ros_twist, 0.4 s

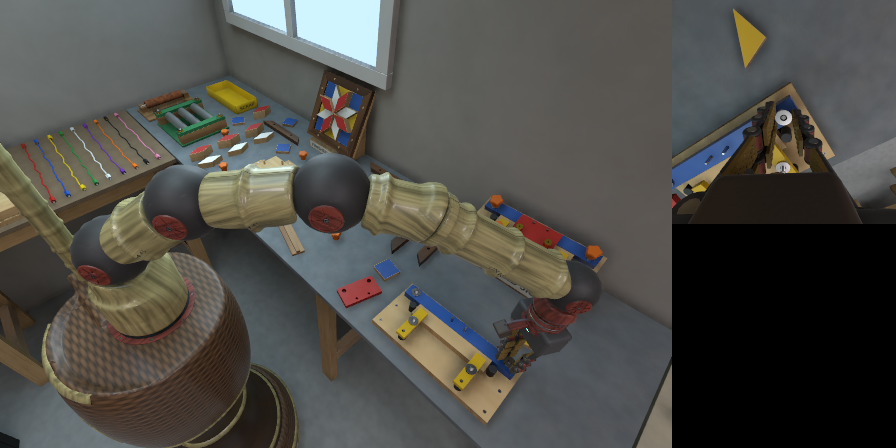R 499 -646 64, 1 0 -100, -57 -82 0, 21. Base. Camera 3 -594 820, 51 48 -71, 68 -74 -1

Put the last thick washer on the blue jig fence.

twist: {linear: {x: 0.002, y: -0.001, z: -0.015}, angular: {x: 0.00, y: -0.01, z: 0.00}}
gripper: {position: 0.036}
cmd_vel: {linear: {x: 0.000, y: 0.000}, angular: {z: 0.000}}
